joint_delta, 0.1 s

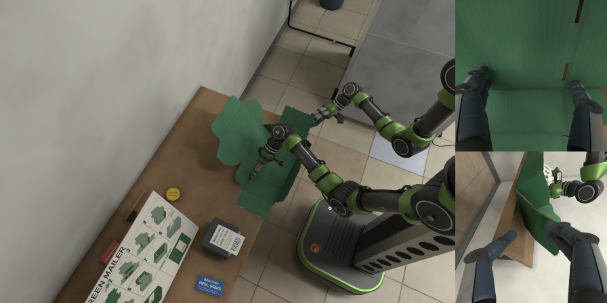R joints 36 -8 96 43 -90 -98, 451 -231 850, 51 85 -12, 2 13 99, 46, tips 0 -32 145, 12 31 146, -12 32 147. L joints -26 19 78 -40 -100 -76, 570 58 817, 14 -4 -99, 16 99 -2, 126, tips 0 75 146, 12 -74 147, -12 -74 147. Torso joints 635. Base. Camera 411 656 2043, 23 -42 -88, -88 -47 -1

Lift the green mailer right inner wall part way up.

R366523629357443554501t500500500i500501500m500500500 L500497488501513506491t500486505i500522506m500500500 B500500500
